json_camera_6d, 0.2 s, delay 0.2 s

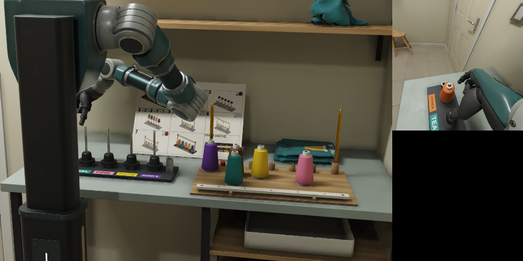R -413 -38 1766, -28 96 -2, -69 -19 70, 48, tips 15 4 125, 15 90 126, 6 44 71, -10 40 62, -22 39 57. Base. Camera 602, 2 -97 -26
{"arm": {"position": [-0.413, -0.038, 1.766], "rotation": [-0.667, -0.209, -0.715, -0.689, -0.190, 0.699], "gripper": 0.048, "thumb": [0.015, 0.004, 0.125], "index": [0.015, 0.090, 0.126], "middle": [0.006, 0.044, 0.071], "ring": [-0.010, 0.040, 0.062], "little": [-0.022, 0.039, 0.057]}, "base": [0.000, 0.000, 0.000]}

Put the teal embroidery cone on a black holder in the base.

{"arm": {"position": [-0.321, -0.049, 1.731], "rotation": [-0.648, -0.201, -0.734, -0.712, -0.181, 0.678], "gripper": 0.049, "thumb": [0.014, 0.003, 0.125], "index": [0.015, 0.091, 0.126], "middle": [0.006, 0.044, 0.074], "ring": [-0.010, 0.041, 0.066], "little": [-0.022, 0.039, 0.059]}, "base": [0.000, 0.000, 0.000]}
